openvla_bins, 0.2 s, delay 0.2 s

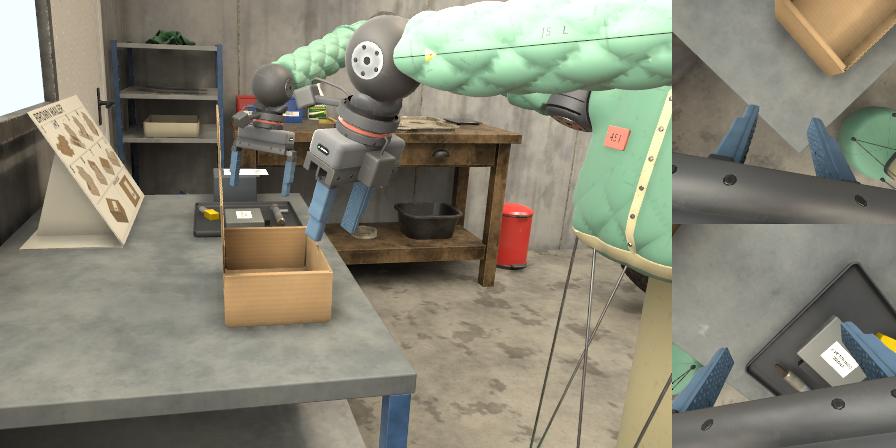R -161 -81 1234, -15 97 17, -93 -20 29, 110. L -3 1 714, -27 84 47, 71 -15 69, 50. Base. Camera 1248, 4 -96 -28

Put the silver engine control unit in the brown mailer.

114 126 162 139 90 111 254 128 128 128 128 128 128 117 128 128 128
